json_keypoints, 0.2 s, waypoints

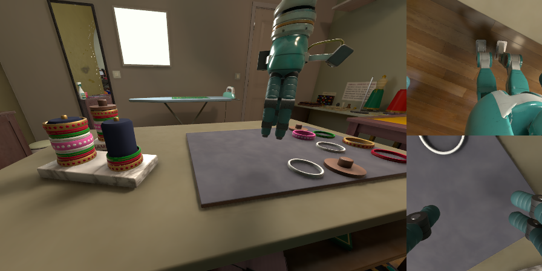R 323 -323 118, 0 1 -100, -49 87 1, 69, tips 0 -43 145, 12 43 146, -12 43 147. L 328 179 304, 0 0 -100, 0 -100 0, 126, tips 0 75 145, 12 -74 147, -12 -74 147. Base. Head -34 20. Camera 180 -52 191, 78 -53 -34, -56 -83 0
{"right": {"points": [323.0, -325.1, 238.3, 344.8, -362.4, 117.7, 301.1, -284.4, 118.9], "thumb": [0.0, -43.3, 145.4], "index": [11.5, 43.4, 146.5], "middle": [-11.5, 43.0, 146.7]}, "left": {"points": [327.9, 178.9, 423.9, 327.6, 106.0, 303.8, 327.6, 252.1, 304.0], "thumb": [0.0, 75.1, 145.4], "index": [11.5, -74.0, 146.6], "middle": [-11.5, -74.0, 146.6]}, "base": [0.0, 0.0, 0.000], "head": [-0.595, 0.350]}

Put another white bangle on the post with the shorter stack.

{"right": {"points": [297.1, -362.8, 212.8, 319.1, -400.5, 92.4, 275.4, -322.4, 93.2], "thumb": [0.0, -43.6, 145.4], "index": [11.5, 43.3, 146.5], "middle": [-11.5, 43.1, 146.7]}, "left": {"points": [327.8, 178.9, 423.9, 327.6, 106.1, 303.7, 327.6, 252.2, 304.1]}, "head": [-0.592, 0.349]}
